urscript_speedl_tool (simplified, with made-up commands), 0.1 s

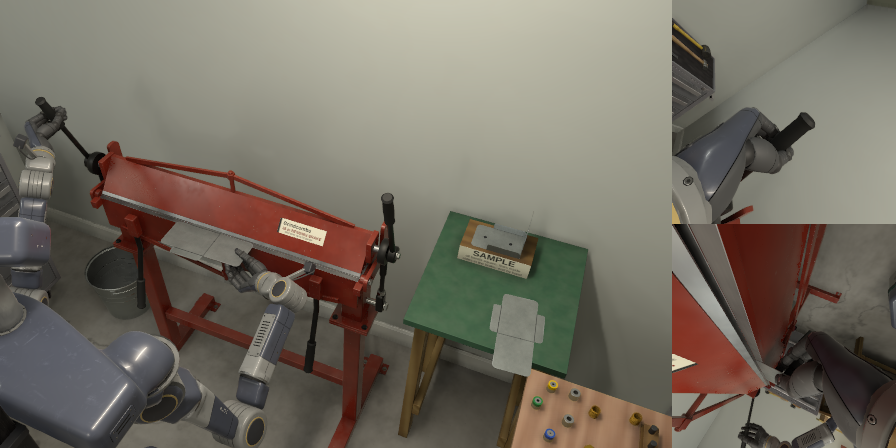R -249 1120 1051, -64 -26 72, -18 96 19, 0, tips 15 40 124, 21 51 124, 3 51 125, -13 51 122, -27 49 108. L -718 860 1317, 48 -17 86, 88 6 -47, 0, tips 18 -43 123, 17 -54 125, 5 -44 123, -13 -51 123, -30 -56 111. Base. Camera 1945, 0 69 72, 100 0 0

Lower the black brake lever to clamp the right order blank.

right: speedl(in_tool([0.000, 0.000, 0.000, 0.00, 0.00, 0.00]), a=5)
right: rq_move(255)
right: set_thumb([0.000, 0.000, 0.000])
right: set_index([0.000, 0.000, 0.000])
right: set_middle([0.000, 0.000, 0.000])
right: set_ring([0.000, 0.000, 0.000])
right: set_little([0.000, 0.000, 0.000])
left: speedl(in_tool([-0.022, 0.014, -0.108, 0.01, 0.23, 0.03]), a=5)
left: rq_move(255)
left: set_thumb([0.000, 0.000, 0.000])
left: set_index([0.002, -0.019, 0.009])
left: set_middle([0.000, 0.000, 0.000])
left: set_ring([0.000, 0.000, 0.000])
left: set_little([0.000, 0.000, 0.000])
set_base([0.000, 0.000, 0.00])
